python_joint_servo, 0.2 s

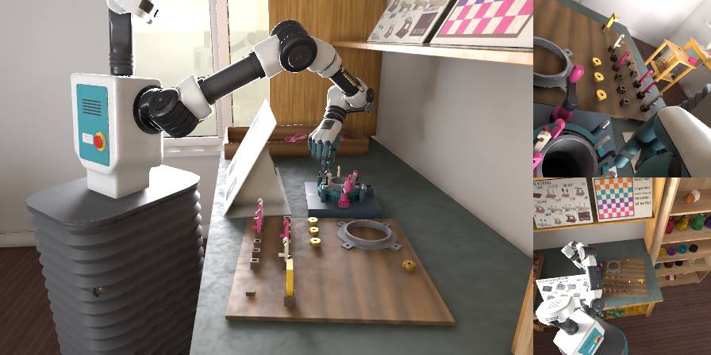R joints -37 138 75 -44 97 -11, 390 -437 112, -7 -2 -100, -100 -3 7, 4, tips 15 33 124, 15 61 126, 7 44 72, -10 41 65, -21 39 59. Torso joints 237. Base. Camera -594 -935 477, 76 55 -34, 59 -81 -2
arm.servo_j([-0.650, 2.412, 1.312, -0.767, 1.691, -0.186])
arm.gripper.move(0.004)
arm.move_thumb(0.015, 0.033, 0.124)
arm.move_index(0.015, 0.061, 0.126)
arm.move_middle(0.007, 0.044, 0.072)
arm.move_ring(-0.010, 0.041, 0.065)
arm.move_little(-0.021, 0.039, 0.059)
torso.move(0.237)
base.move(0.000, 0.000, 0.000)

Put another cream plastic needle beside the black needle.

arm.servo_j([-0.628, 2.412, 1.309, -0.771, 1.716, -0.190])
arm.move_thumb(0.015, 0.034, 0.124)
arm.move_middle(0.006, 0.044, 0.074)
arm.move_ring(-0.010, 0.040, 0.066)
